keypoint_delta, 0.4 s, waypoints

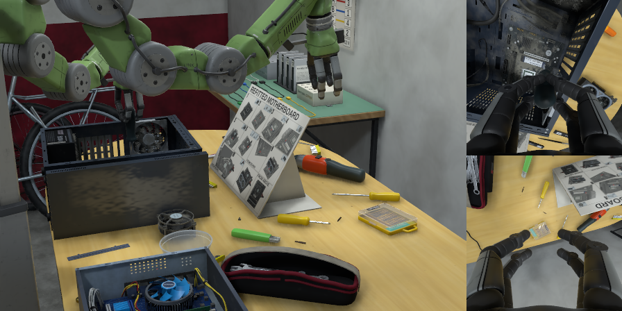R 213 379 1528, 14 98 16, -13 -14 98, 43, tips 19 -30 147, 18 30 146, -18 30 147, -18 -30 147. L -319 556 1903, 0 100 0, -55 0 84, 0, tips 20 10 145, 18 -6 145, -18 -8 146, -18 6 145. Base. Camera 759, -1 34 94, 100 2 0

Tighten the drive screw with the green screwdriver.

R500500500499499505500500496t500500500i500500500m500500500r500499500 L500501500508500504492500498t499489495i500517491m500518491r500483491 B500500500
